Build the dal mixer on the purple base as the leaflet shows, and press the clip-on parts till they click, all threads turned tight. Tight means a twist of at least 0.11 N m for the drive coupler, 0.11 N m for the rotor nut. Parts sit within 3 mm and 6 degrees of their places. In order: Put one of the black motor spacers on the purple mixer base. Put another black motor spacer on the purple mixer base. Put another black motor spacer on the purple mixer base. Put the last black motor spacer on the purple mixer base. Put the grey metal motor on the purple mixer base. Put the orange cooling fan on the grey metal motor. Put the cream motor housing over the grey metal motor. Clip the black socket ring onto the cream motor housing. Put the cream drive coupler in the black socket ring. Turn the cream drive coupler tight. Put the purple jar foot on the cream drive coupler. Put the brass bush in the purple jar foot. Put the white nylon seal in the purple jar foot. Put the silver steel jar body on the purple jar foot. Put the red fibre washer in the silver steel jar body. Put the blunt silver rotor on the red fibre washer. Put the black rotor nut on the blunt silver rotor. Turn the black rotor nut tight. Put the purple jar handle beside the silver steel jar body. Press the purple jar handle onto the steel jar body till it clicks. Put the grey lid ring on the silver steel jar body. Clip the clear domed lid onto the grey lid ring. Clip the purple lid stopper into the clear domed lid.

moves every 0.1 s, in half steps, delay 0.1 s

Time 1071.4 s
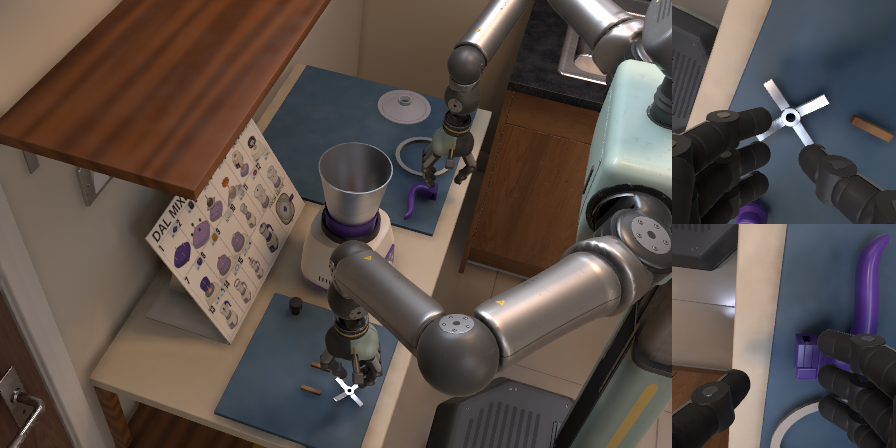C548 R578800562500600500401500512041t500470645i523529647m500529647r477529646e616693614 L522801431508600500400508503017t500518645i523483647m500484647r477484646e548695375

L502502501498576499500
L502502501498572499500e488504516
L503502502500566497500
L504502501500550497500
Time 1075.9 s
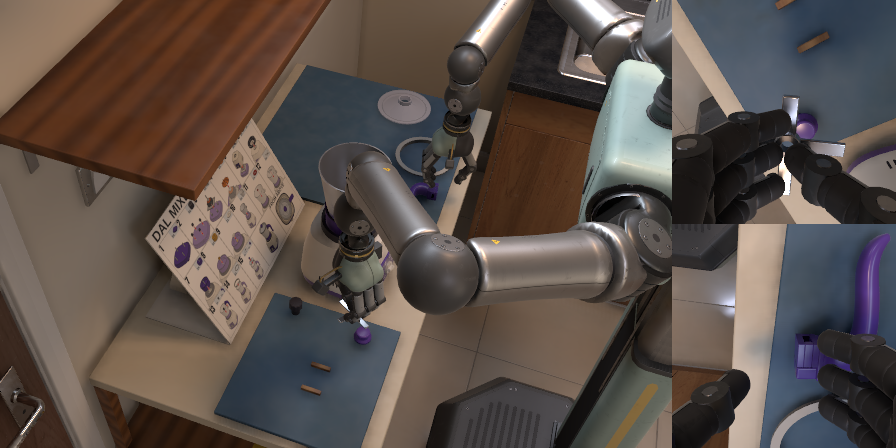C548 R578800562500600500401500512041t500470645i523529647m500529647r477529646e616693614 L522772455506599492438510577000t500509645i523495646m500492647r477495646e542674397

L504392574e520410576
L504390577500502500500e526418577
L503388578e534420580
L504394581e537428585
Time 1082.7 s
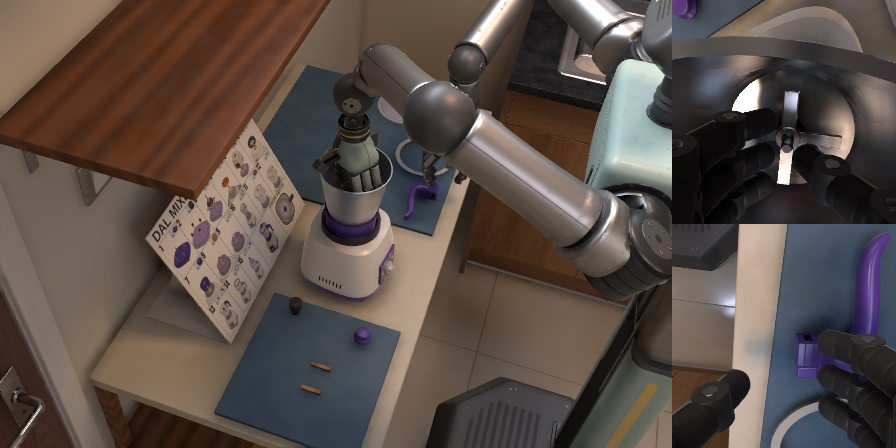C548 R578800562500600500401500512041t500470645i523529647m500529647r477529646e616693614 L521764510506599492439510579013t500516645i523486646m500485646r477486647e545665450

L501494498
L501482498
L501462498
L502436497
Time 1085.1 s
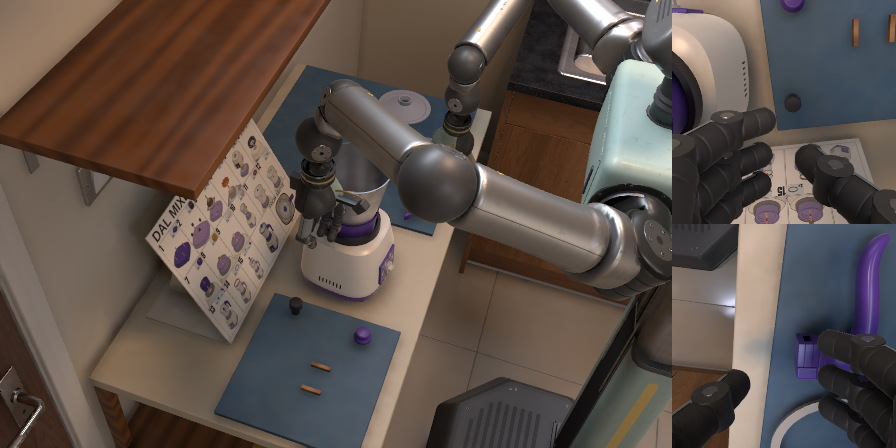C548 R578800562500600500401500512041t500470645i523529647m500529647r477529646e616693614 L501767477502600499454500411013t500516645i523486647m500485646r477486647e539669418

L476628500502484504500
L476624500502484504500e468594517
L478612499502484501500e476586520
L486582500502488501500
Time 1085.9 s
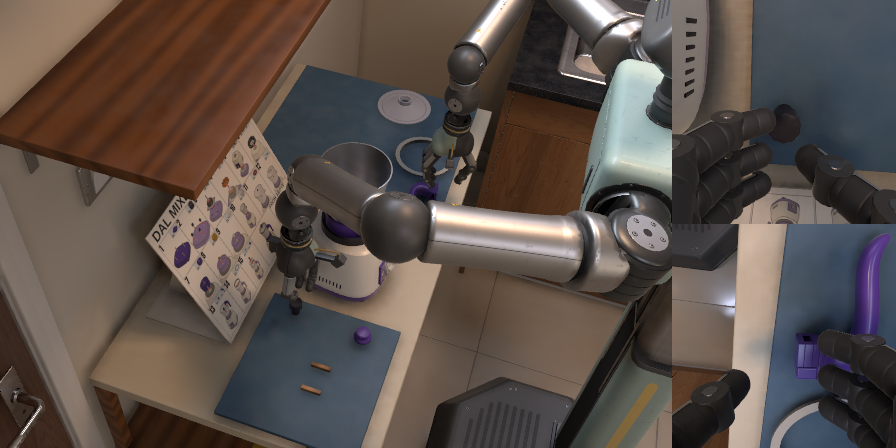C548 R578800562500600500401500512041t500470645i523529647m500529647r477529646e616693614 L494800477500600500469500405013t500516645i523486647m500485646r477486647e532692423

hold
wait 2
L503498500
L502498501
hold
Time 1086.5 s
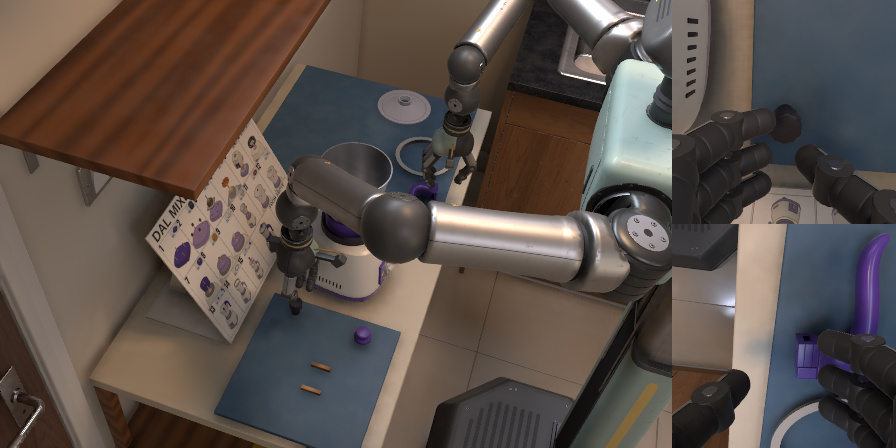C548 R578800562500600500401500512041t500470645i523529647m500529647r477529646e616693614 L494800477500600500468501405013t500516645i523486647m500485646r477486647e532692423

hold
Lt500501500i500499500m500499500r500499500
L502498497500502500500t500505500i500495500m500496500r500495500
Lt500508500i500492500m500492500r500492500
L503498500500504500500t500511500i500489500m500490500r500489500
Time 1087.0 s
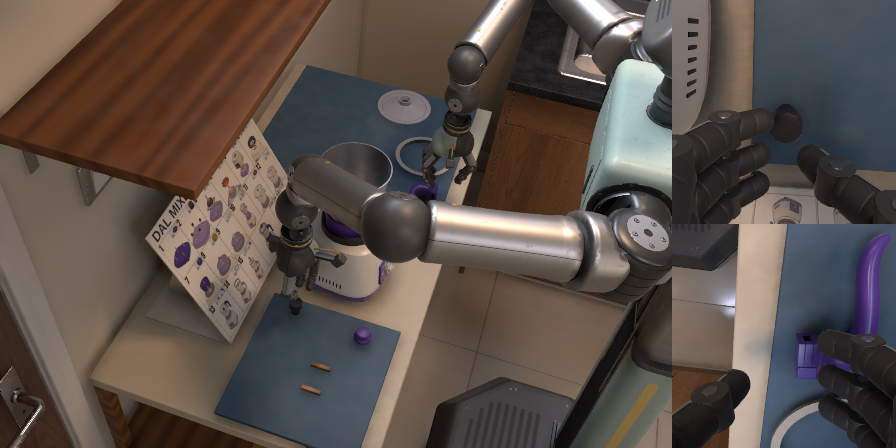C548 R578800562500600500401500512041t500470645i523529647m500529647r477529646e616693614 L494800477500600500468500405020t500520645i523482646m500482646r477482647e532692423

Lt500511500i500489500m500489500r500489500
L501500498499502502500
L502512497
L502526497
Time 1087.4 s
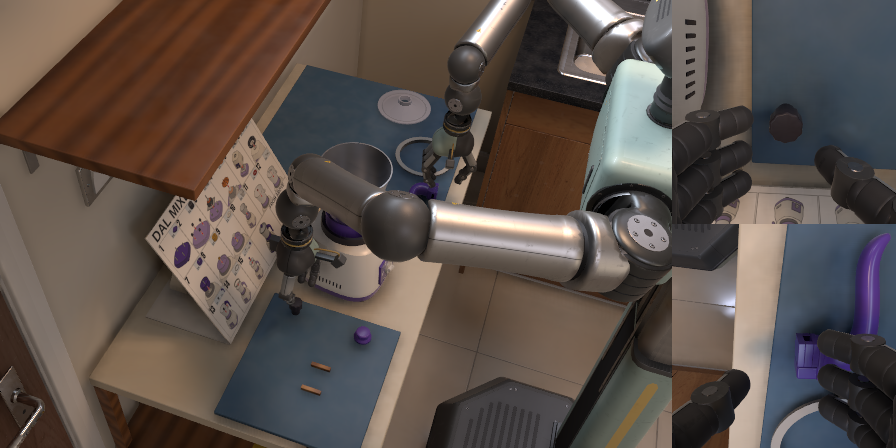C548 R578800562500600500401500512041t500470645i523529647m500529647r477529646e616693614 L494801478500600500466500406040t500530645i523471647m500471646r477472647e532692424

L501542498
L500550497500498500500e494548505
L501538498e494542501
L502518497
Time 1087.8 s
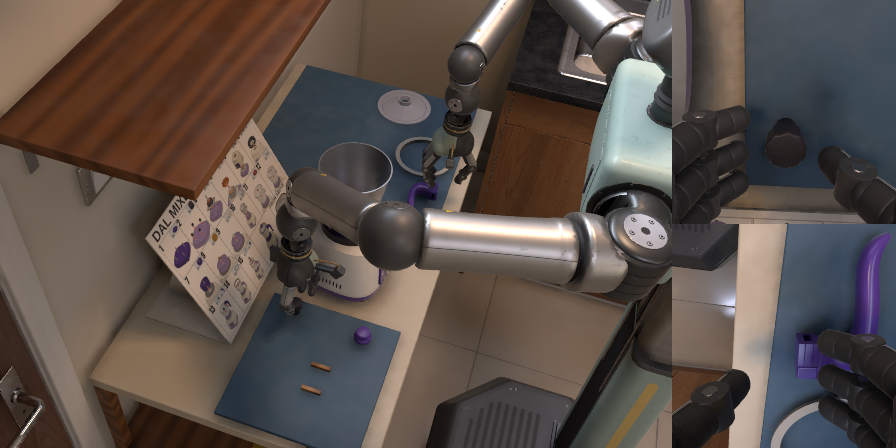C548 R578800562500600500401500512041t500470645i523529647m500529647r477529646e616693614 L494809477500600500467500406042t500530645i523471647m500471646r477471647e531698425

L503506500
L503500500
hold
hold
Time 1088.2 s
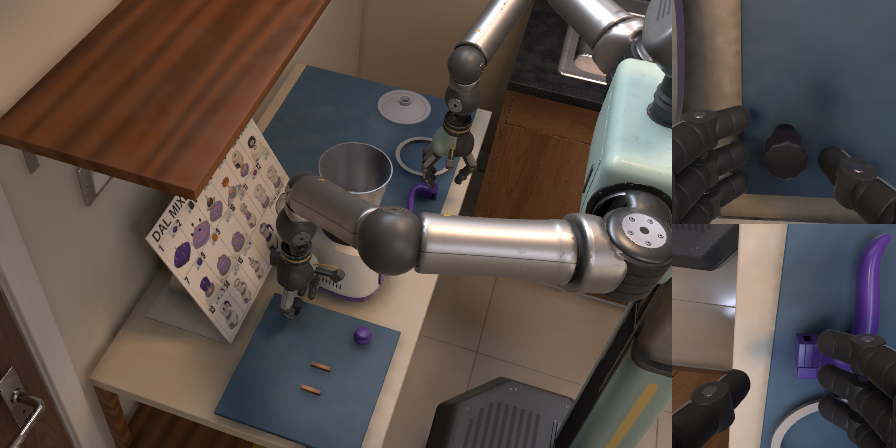C548 R578800562500600500401500512041t500470645i523529647m500529647r477529646e616693614 L494811477500600500467500406042t500531645i523471647m500471646r477471647e531701425

Lt500497500i500503500m500503500r500504500
Lt500493500i500507500m500506500r500507500
Lt500490500i500510500m500509500r500510500
Lt500489500i500511500m500511500r500506500
Lt500495500i500505500m500504500r500506500
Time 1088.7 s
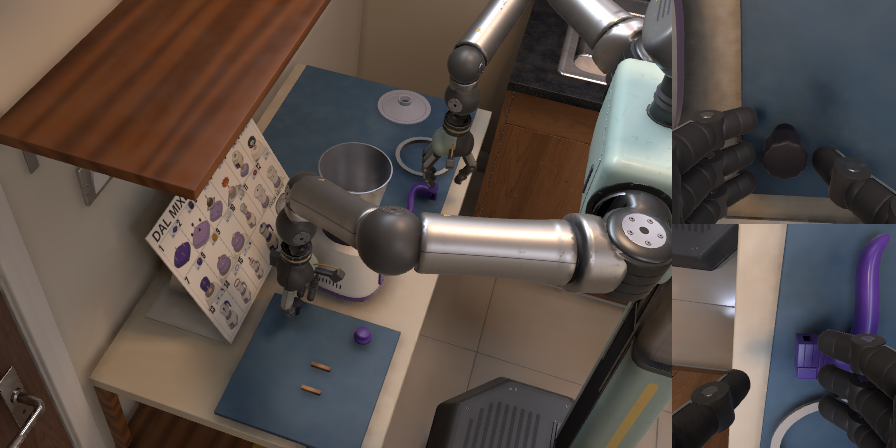C548 R578800562500600500401500512041t500470645i523529647m500529647r477529646e616693614 L494811477500600500467500406029t500524645i523478647m500477646r477478647e531701425

Lt500495500i500504500m500504500r500505500
Lt500497499i500500499m500502499r500502499
Lt500493498i500502499m500504499r500502499
Lt500491496i500504498m500506498r500503498
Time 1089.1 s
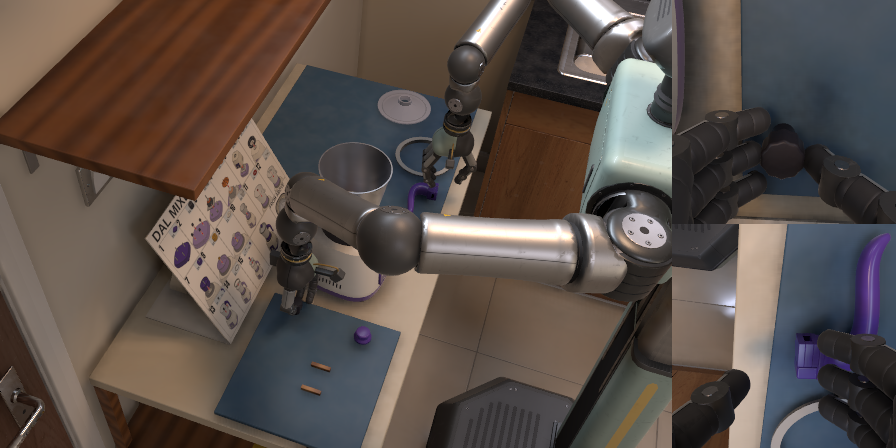C548 R578800562500600500401500512041t500470645i523529647m500529647r477529646e616693614 L494811477500600500467500406023t500520645i523483646m500479647r477483647e531701425

hold
L501492498t500491497i500504499m500509497r500504499
L501482498t500493498m500510497
L507458497m500511497
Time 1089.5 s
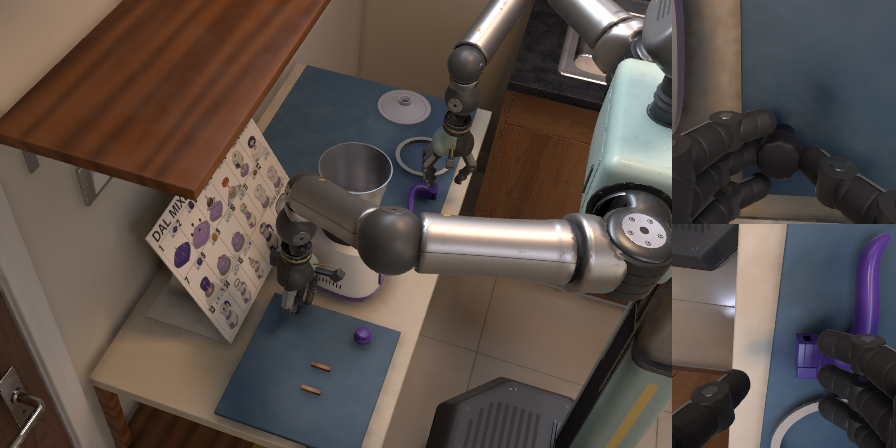C548 R578800562500600500401500512041t500470645i523529647m500529647r477529646e616693614 L494811477500600500467500406022t500517644i523486645m500478647r477486645e531701425

L512428496502498501500
L521402495500494500500
L531388495500490500500e512438476
L536382494500488500500e516434474
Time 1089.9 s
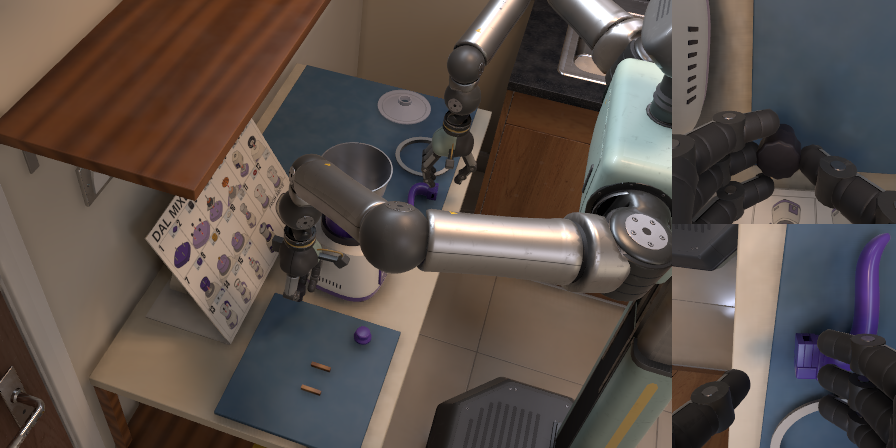C548 R578800562500600500401500512041t500470645i523529647m500529647r477529646e616693614 L497794477500600500470500405022t500517644i523488644m500478647r477488645e533689418

L539378493500486500500e520432475
L540378492498486499500e527420482
L540378492498486499500e534412490
L547382492500484497500e543408488
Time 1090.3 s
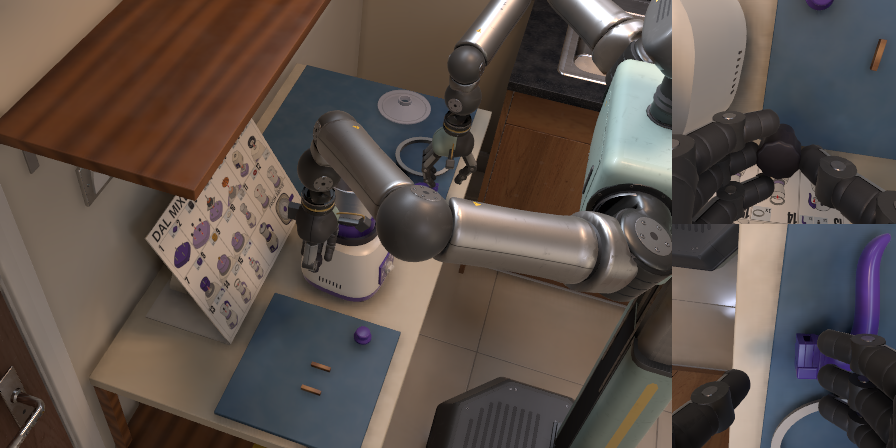C548 R578800562500600500401500512041t500470645i523529647m500529647r477529646e616693614 L505768476499600500479500402022t500517644i523488644m500478647r477488645e539671412

L559392490500480497500e548414485
L578412487500474500500e545432475
L602438484500466500500e544446465
L616456485500458497500e537462465
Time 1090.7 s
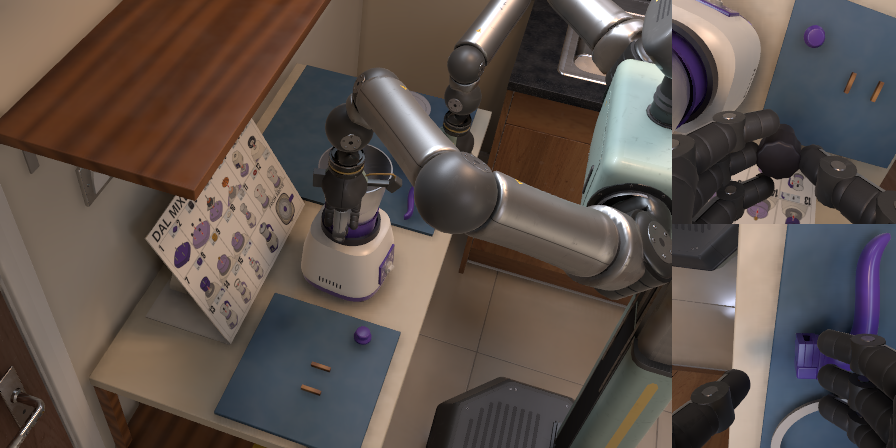C548 R578800562500600500401500512041t500470645i523529647m500529647r477529646e616693614 L519746474499600500496500400022t500517644i523488644m500478647r477488645e549656405

L619458491500452497500e540460475
L582458519501450498500e529462508
L524456563501446498500e508470557
L473462596500448497500
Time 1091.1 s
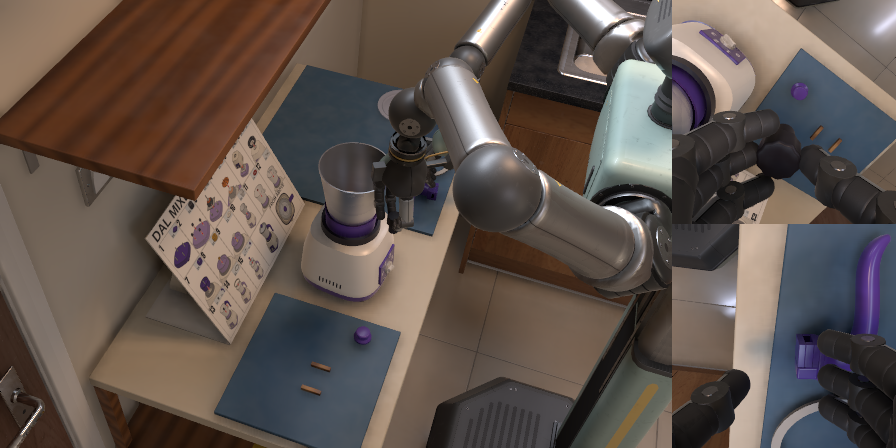C548 R578800561500600500401500512041t500470645i523529647m500529647r477529646e616693614 L539738474499600500527501404022t500517644i523488644m500478647r477488645e555649403

L445472608500452497500
L436486607500456500500
L436500604502458501500
L446524587502464501500e486528606
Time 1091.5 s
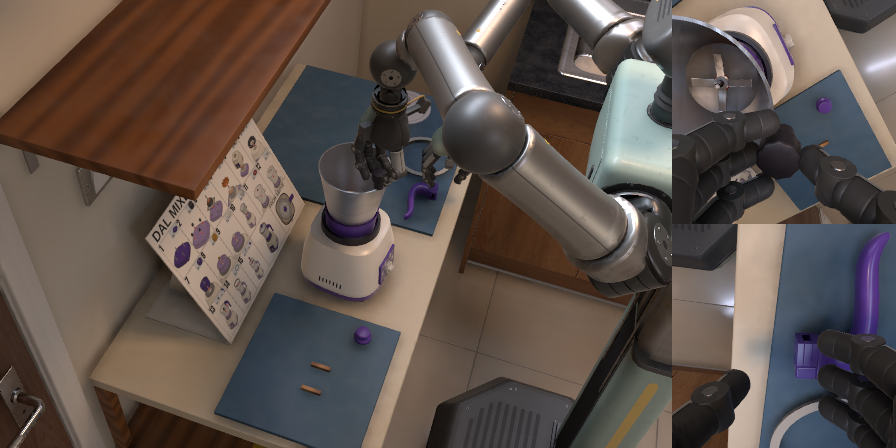C548 R578800562500600500401500512041t500470645i523529647m500529647r477529646e616693614 L529732496500600499560499420022t500517644i523488644m500478647r477488645e553647425

L462550557502474501500
L479564529502486501500m500512496
L491568509
L498554499
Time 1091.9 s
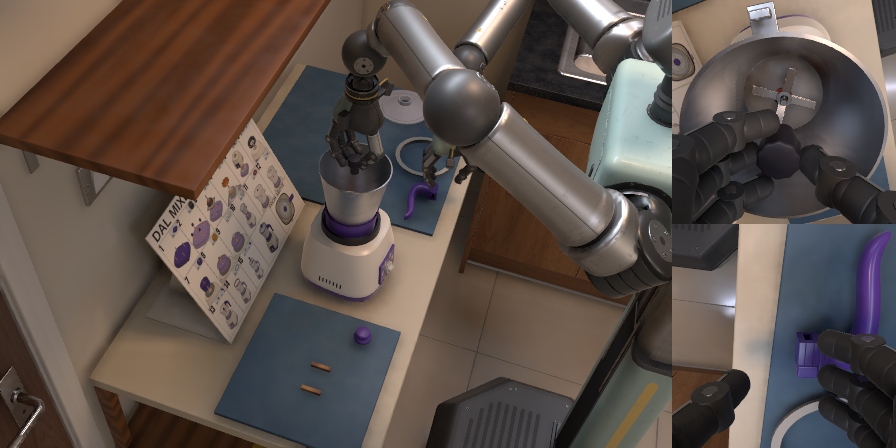C548 R578800562500600500401500512041t500470645i523529647m500529647r477529646e616693614 L520743511501600500575499434022t500517644i523488644m500478647r477488645e548657442

L502536497502500501500
L504518498
L504508498
hold
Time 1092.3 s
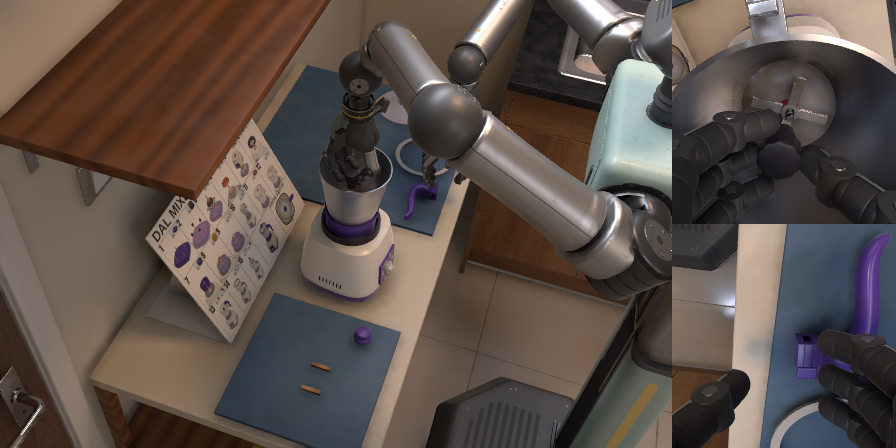C548 R578800562500600500401500512041t500470645i523529647m500529647r477529646e616693614 L519751511500600500575500434022t500518644i523488644m500478647r477488645e546660442

hold
hold
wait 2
L502498494
hold
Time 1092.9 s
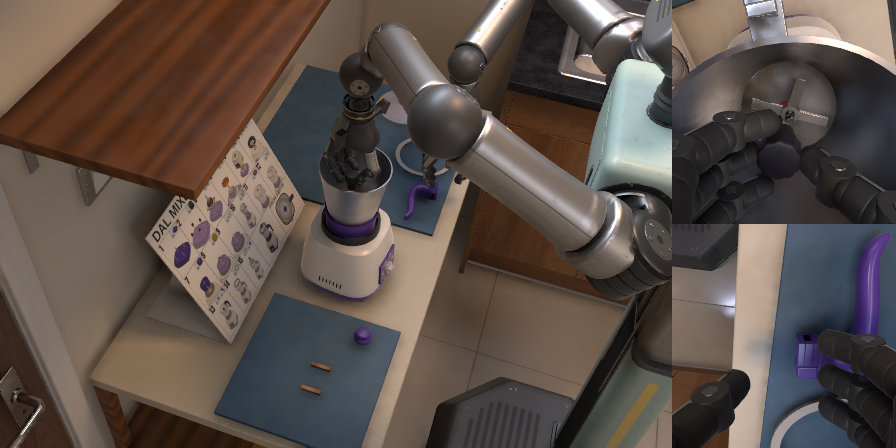C548 R578800562500600500401500512041t500470645i523529647m500529647r477529646e616693614 L519751511500600500575500434022t500518644i523488644m500478647r477488645e545660442

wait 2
L502500497
L503504495
L503508495
L503510495
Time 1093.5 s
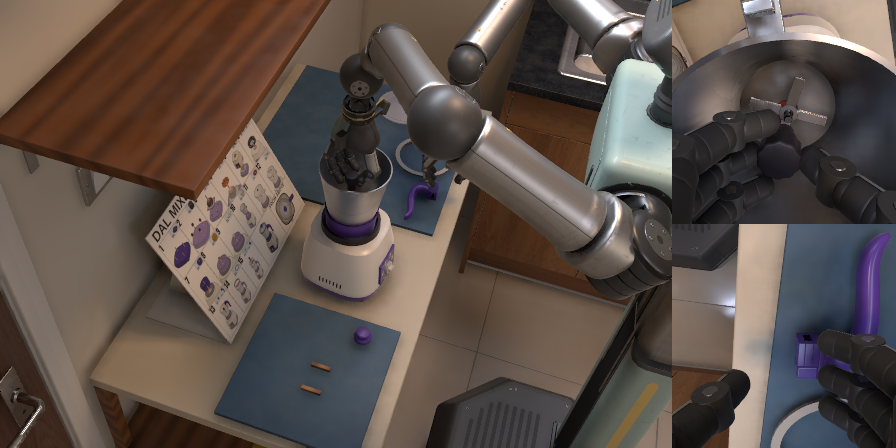C548 R578800562500600500401500512041t500470645i523529647m500529647r477529646e616693614 L520752510500600500575500434022t500518644i523488644m500478647r477488645e545660441

L505510493
L505510493
L503510495
L503510495e499502504
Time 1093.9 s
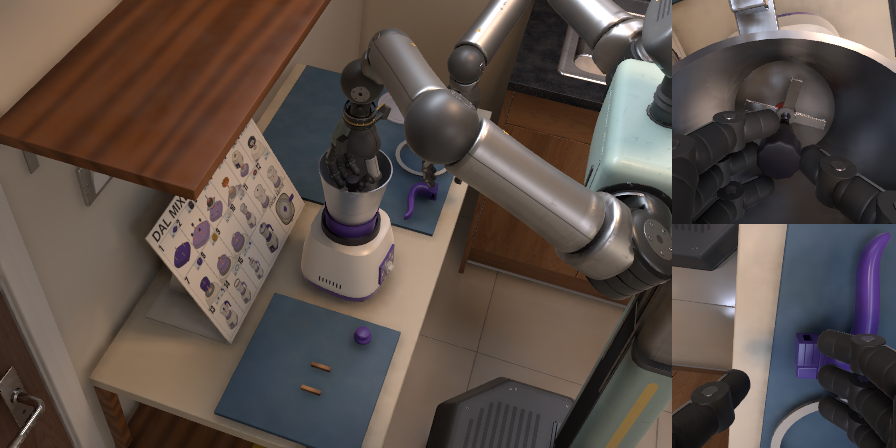C548 R578800562500600500401500512041t500470645i523529647m500529647r477529646e616693614 L520754510500600500575500434022t500518644i523488644m500478647r477488645e544661441

L503510495
L504508498t500494498m500513496
L502510497
L502510497
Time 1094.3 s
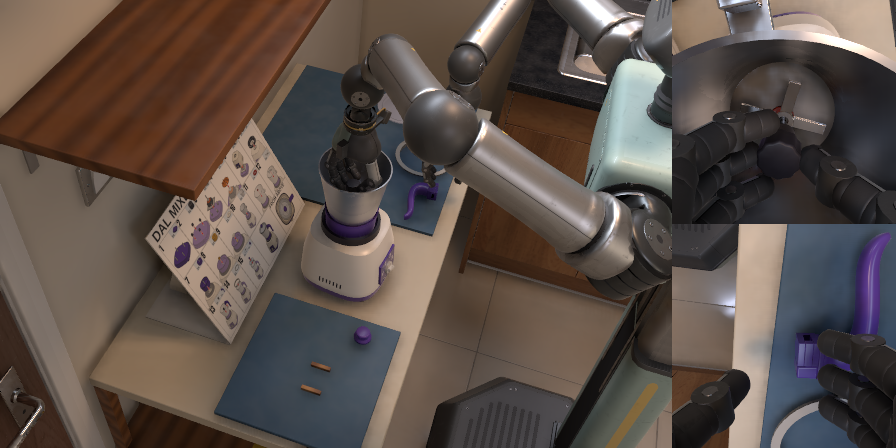C548 R578800562500600500401500512041t500470645i523529647m500529647r477529646e616693614 L520756509500600500575500434022t500518644i523488644m500478647r477488645e544662441

L502510497
L502510497
L502510497
L502510497
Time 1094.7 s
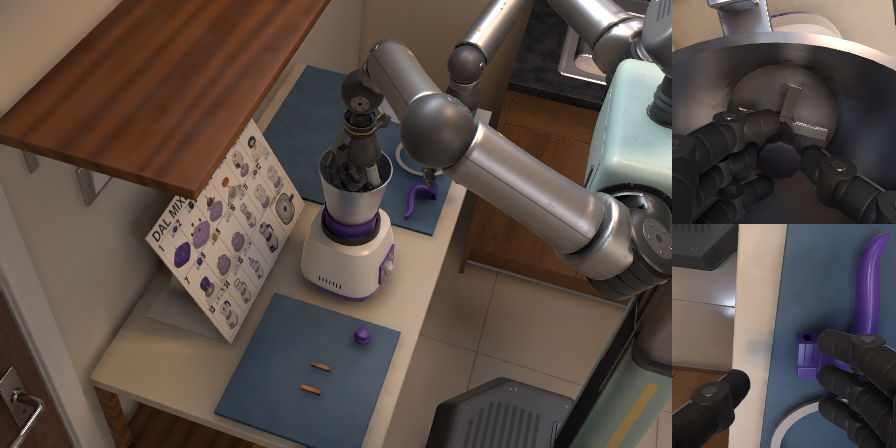C548 R578800562500600500401500512041t500470645i523529647m500529647r477529646e616693614 L520759509500600500575500434021t500518644i523488644m500479647r477488645e543664441

L502510497
hold
L502498497
hold
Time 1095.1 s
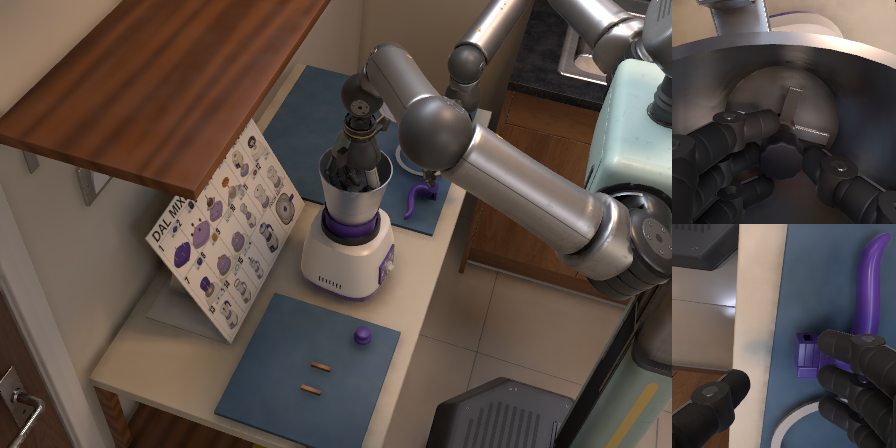C548 R578800562500600500401500512041t500470645i523529647m500529647r477529646e616693614 L520760509500600500575500434021t500519644i523488644m500479646r477488645e543664441

hold
hold
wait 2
L501500496499546502500
L502500494499594502500
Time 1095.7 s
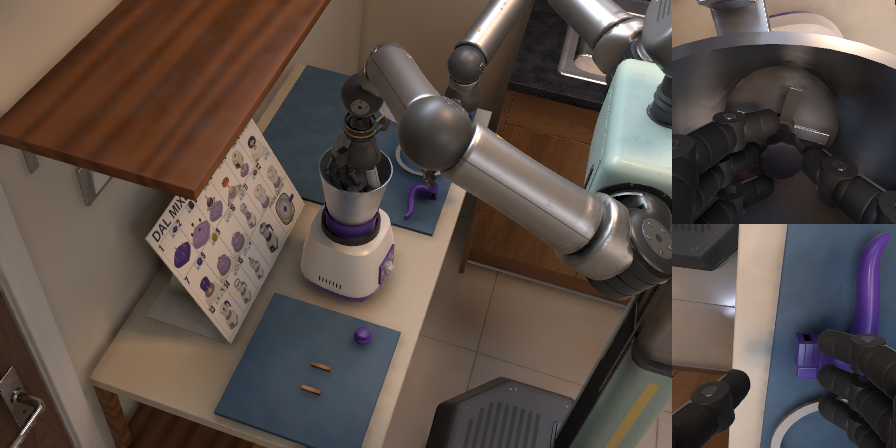C548 R578800562500600500401500512041t500470645i523529647m500529647r477529646e616693614 L520760509500600500573500432021t500519644i523488644m500479646r477488645e543663441

L502500494500612500500e517476510
L499502494500612500500
L499500494500610500500
L499500494500614500500
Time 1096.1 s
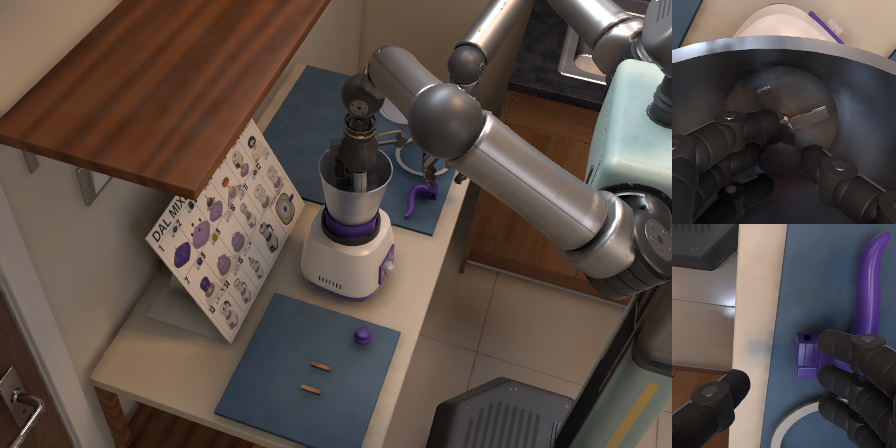C548 R578800562500600500401500512041t500470645i523529647m500529647r477529646e616693614 L520760509499600500499500400021t500519644i523488644m500479646r477488645e547658443

L498502496500610500500e508490513
L500500497499612502500e500500510
L498500499499614502500
L498502499500612500500e500504507
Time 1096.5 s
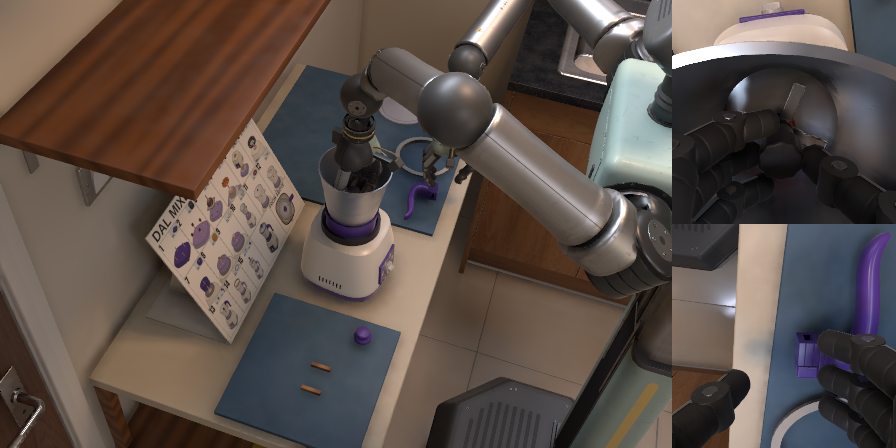C548 R578800562500600500401500512041t500470645i523529647m500529647r477529646e616693614 L520760509499600500425500434021t500519644i523488644m500479646r477488645e548656444

L500500500500612500500e494512505
L500500500499612502500
L500500500499614502500e501502508
L500500500500614500500e495510504
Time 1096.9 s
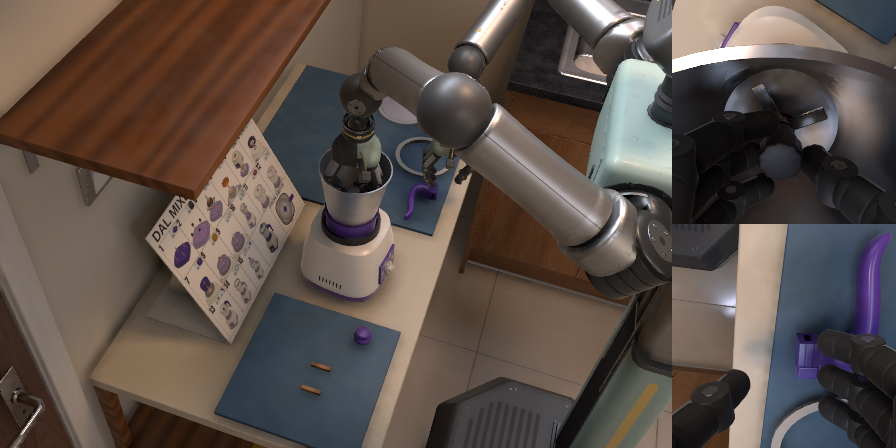C548 R578800562500600500401500512041t500470645i523529647m500529647r477529646e616693614 L520761509500600500400500501021t500518644i523488644m500479646r477488645e548656445

L500500500500612500500e497506505
L502500501500612500500e500502507
L503500500502612501500e499504504
L503500500502614501500e502500504
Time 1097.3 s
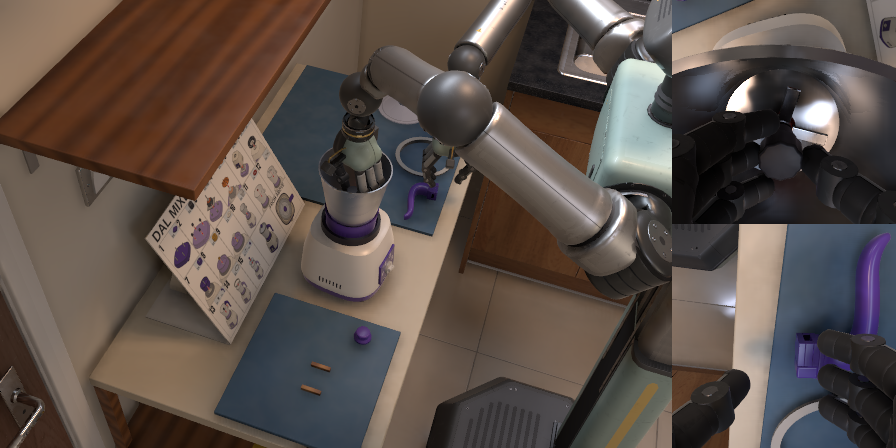C548 R578800562500600500401500512041t500470645i523529647m500529647r477529646e616693614 L520761510500600500442500581021t500518644i523488644m500479646r477488645e548657445

L503500500500614503500e501500506
L503500500499610502500e497504505
L504500498500614500500
L504500498500614500500e499502502
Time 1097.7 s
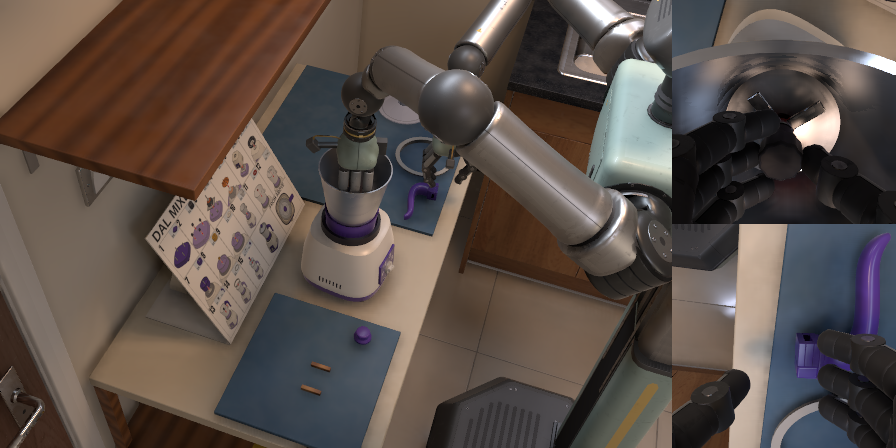C548 R578800562500600500401500512041t500470645i523529647m500529647r477529646e616693614 L520761510499600500511501599021t500519644i523488644m500479646r477488645e548656445

L504500498500614500500e499504502
L503500495500612500500e499502502
L503498495500612500500
L503496495500602500500
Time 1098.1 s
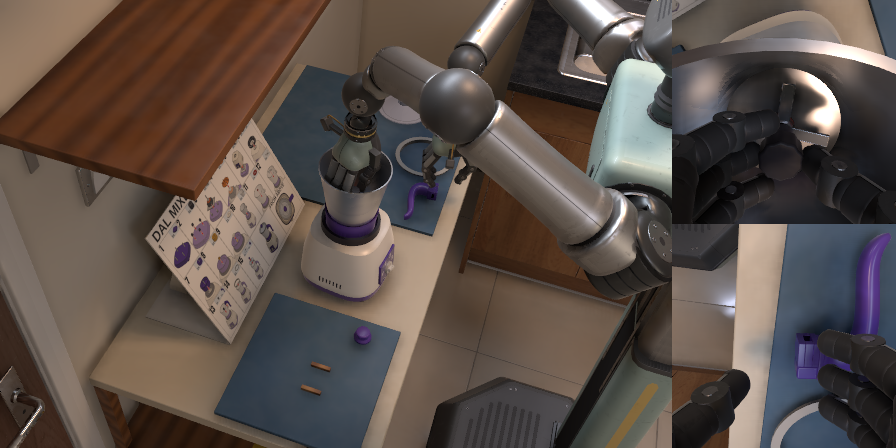C548 R578800562500600500401500512041t500470645i523529647m500529647r477529646e616693614 L521761510499600500587501548021t500519644i523488644m500479646r477488645e550655445

L502496497500568500500
hold
L502498497
hold
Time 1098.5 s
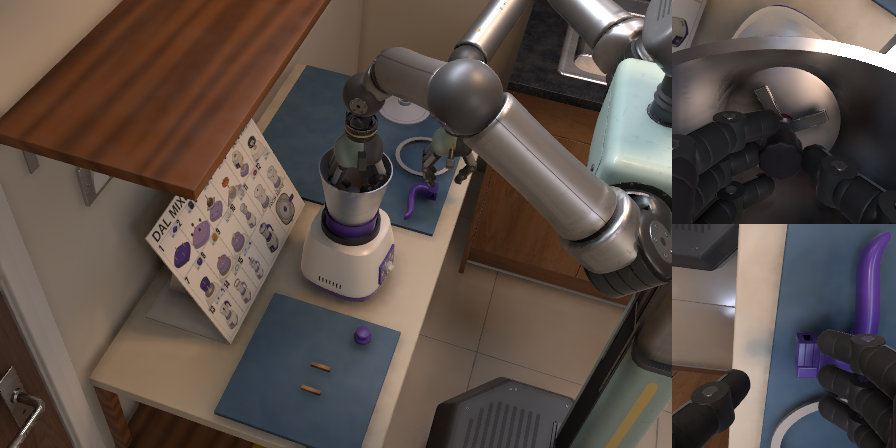C548 R578800562500600500401500512041t500470645i523529647m500529647r477529646e616693614 L521760510499600500599501510022t500519644i523488644m500479646r477488645e551653446

Lt500495499m500509497
Lt500498499m500503499
L501496496500498500500t500501500m500499500
L500496497500496500500i500499500r500499500
L500496497500488500500t500501500i500498500m500499500r500498500
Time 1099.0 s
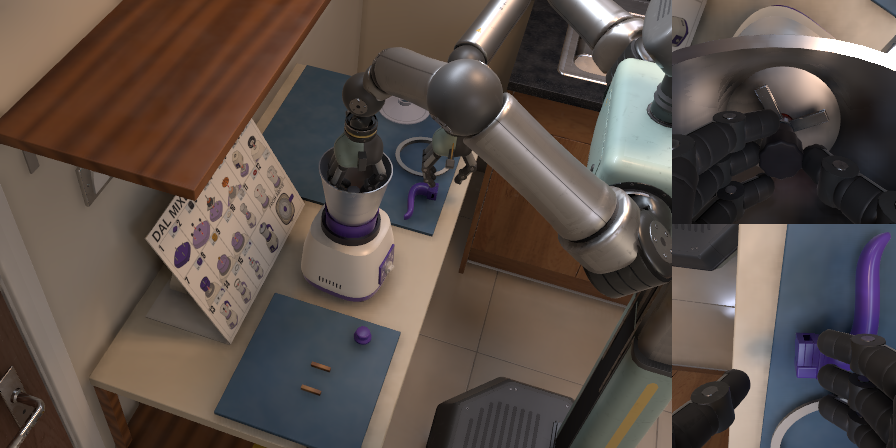C548 R578800562500600500401500512041t500470645i523529647m500529647r477529646e616693614 L521760510499600500599501511024t500520645i523488644m500478646r477488645e551653446

L500492497500452500500m500499500
L500488497502414501500t500501500i500497500m500498500r500497500
L500488497502394501500t500501499i500498500m500499500r500498500
L501490498501388498500t500501499m500501500
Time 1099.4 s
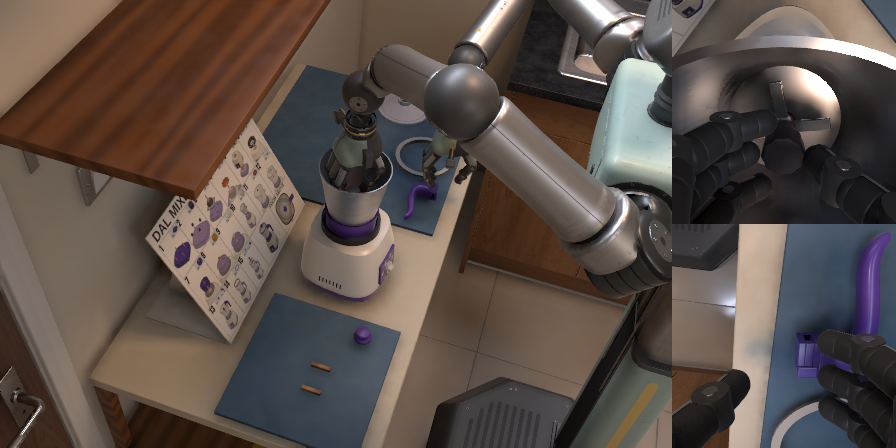C548 R578800562500600500401500512041t500470645i523529647m500529647r477529646e616693614 L520759510499600500589501545027t500521645i523486645m500477646r477486645e550654445

L501494498501384498500m500502500
L501496498500386500500t500501500i500496501r500496501
L501498498500386500500i500495501r500495501
L502498497502386501500t500501501i500495502
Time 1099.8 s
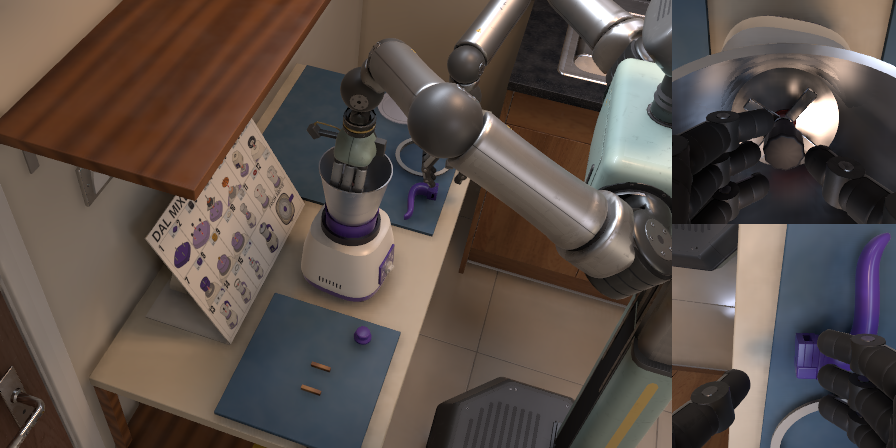C548 R578800562500600500401500512041t500470645i523529647m500529647r477529646e616693614 L520758510500600500524500597026t500522644i523484645m500478646r477484645e545660442

L501498496502384501500r500497501e487524498
L501498496500386500500i500498501r500498501
L501498498500386500500e497510505
L501500498500384500500e499502504
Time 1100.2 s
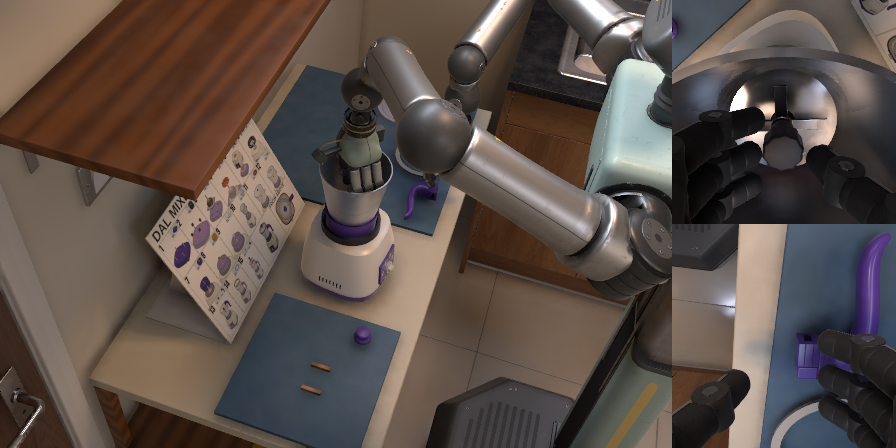C548 R578800562500600500401500512041t500470645i523529647m500529647r477529646e616693614 L520758510500600500434500575027t500523645i523479647m500478646r477479646e542666441

L502500497500386500500e501500506
L502498497501384498500e500500503
L502498497503384500500e499502502
L501498496502384501500e500500503
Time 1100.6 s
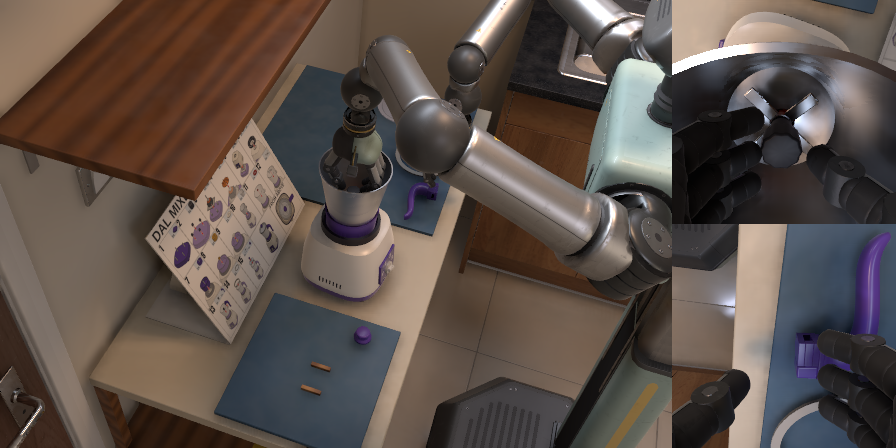C548 R578800562500600500401500512041t500470645i523529647m500529647r477529646e616693614 L520758510500600500400500509027t500523645i523479647m500478646r477479647e542665441

L502500494500386500500e498506503
L502498497501386498500e499504504
L502498497501384498500e499504502
L502498497500382500500e502500504
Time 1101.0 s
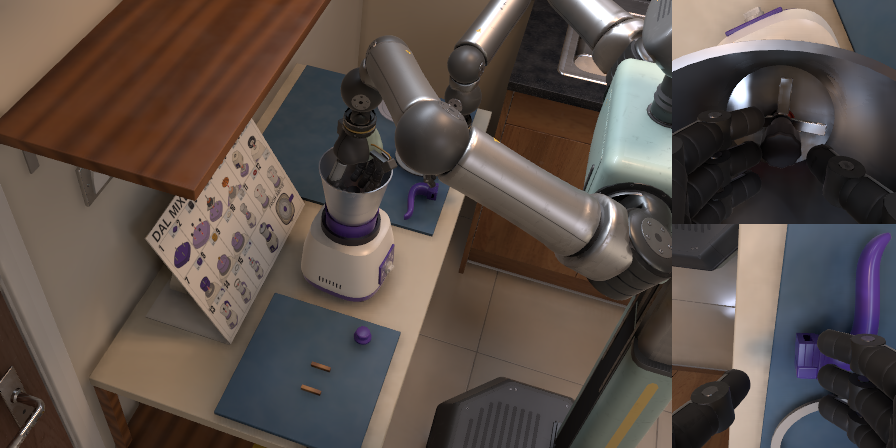C548 R578800562500600500401500512041t500470645i523529647m500529647r477529646e616693614 L520758509500600500428500430027t500523645i523479647m500478646r477479647e542665440

L502500497500384500500e498506503
L504500498502386501500e499502502
L502502497502384501500e496506502
L502506497500384500500e498506503
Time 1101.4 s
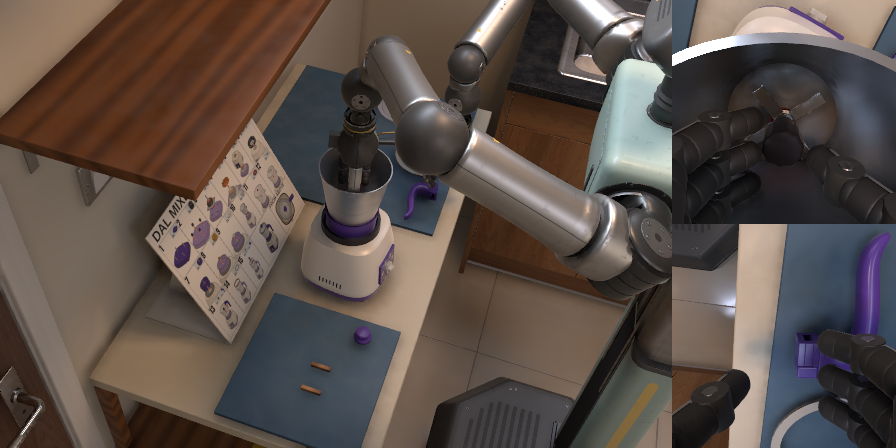C548 R578800562500600500401500512041t500470645i523529647m500529647r477529646e616693614 L520758509499600500507500400027t500523645i523479647m500478646r477479647e542666440

L502510497501384498500
L504510498503392500500e488524499
L502506497502432501500
L501500496500476500500
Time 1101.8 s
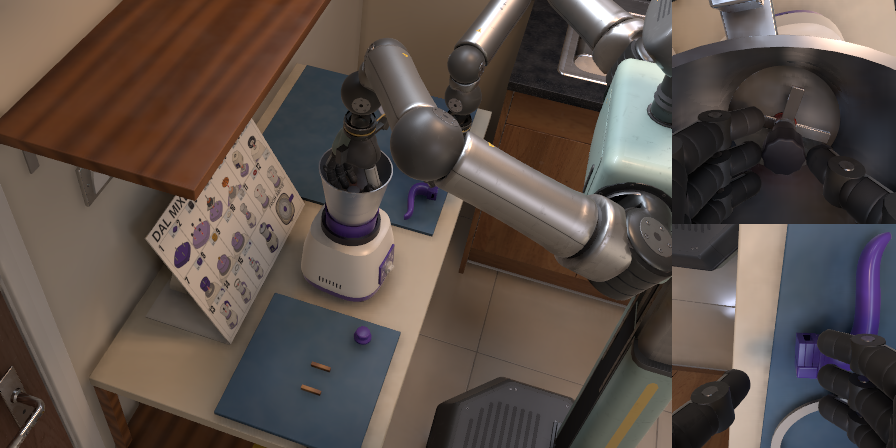C548 R578800562500600500401500512041t500470645i523529647m500529647r477529646e616693614 L520760509500600500583500444027t500523645i523479647m500478646r477479647e540669440

hold
hold
hold
hold
L502500497502502501500t500496500i500503500m500503500r500503500
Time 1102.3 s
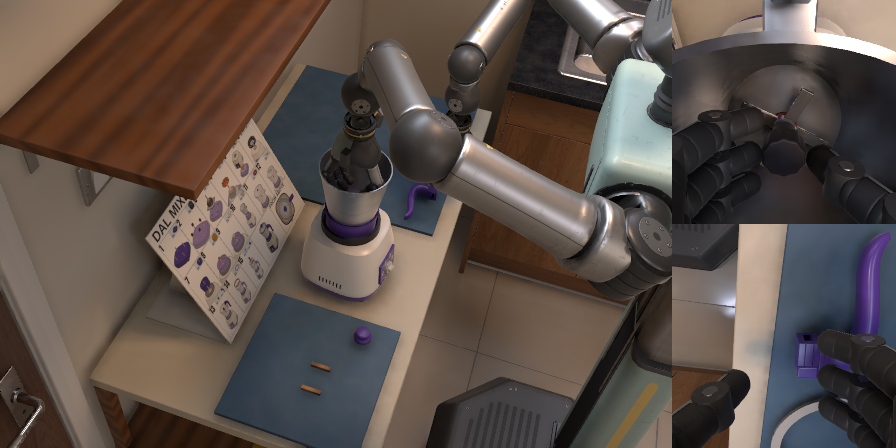C548 R578800562500600500401500512041t500470645i523529647m500529647r477529646e616693614 L520760509500600500586500448027t500523645i523479647m500478646r477479647e540669440

L504500498502504501500t500495500i500505500m500505500r500505500
L504498498500504500500t500495500
L504498498500512500500t500498499i500500499m500501500r500500499
L503500495500548500500t500495497i500501499m500503498r500501499
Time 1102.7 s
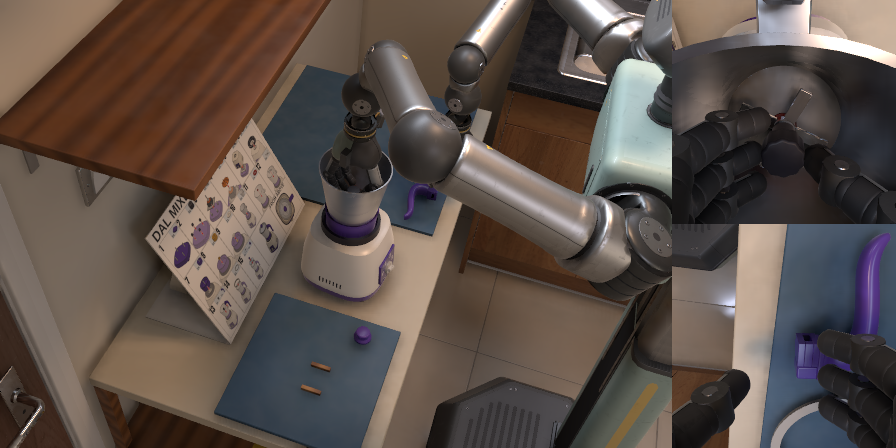C548 R578800562500600500401500512041t500470645i523529647m500529647r477529646e616693614 L520760509500600500584500446023t500521645i523483647m500480647r477483647e540669440

L502500494500586500500t500491496i500502499m500506498r500502499
L501498496500606500500i500503499r500503499e515476510
L500498497499614502500i500503499m500508497r500503499
L500498497499616502500t500492498m500509498
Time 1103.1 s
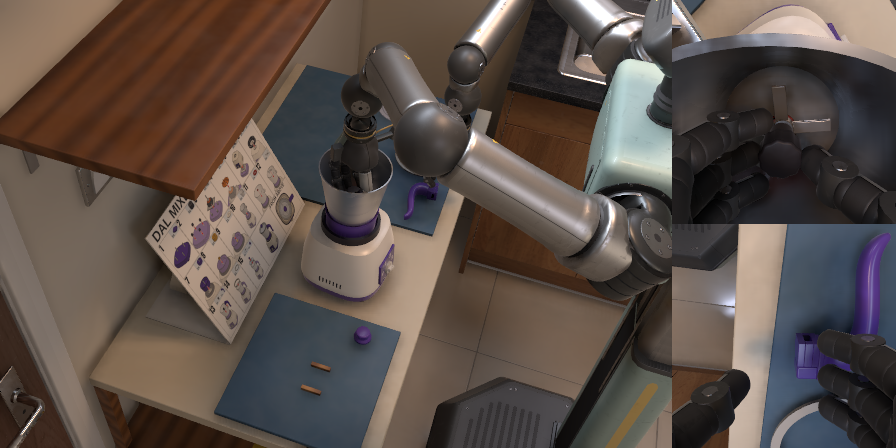C548 R578800562500600500401500512041t500470645i523529647m500529647r477529646e616693614 L520760509499600500525500403022t500518644i523485645m500479647r477485645e542664441

L500498497500618500500e517474514
L500498497500616500500i500501500r500501500
L500498497500616500500m500510497
L501500498499614502500i500502500m500511497r500501500e521478519
